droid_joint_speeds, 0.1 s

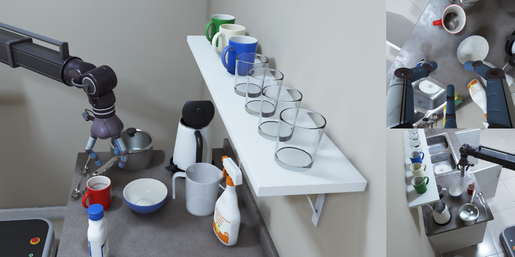R joints 43 165 208 4 -86 -57, 666 -555 1160, 9 0 -100, 97 23 9, 61, tips 0 -38 147, 33 19 147, -33 19 147. Torso joints 925. Camera 728 -1515 1801, 16 86 -49, 99 -15 6

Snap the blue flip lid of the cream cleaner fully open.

[0.23, 0.068, 0.065, 0.02, 0.03, 0.26, 0.57, 0.000, 0.000, 0.000, 0.000, 0.000, 0.000, 0.000, 0.000, 0.000, 0.000]
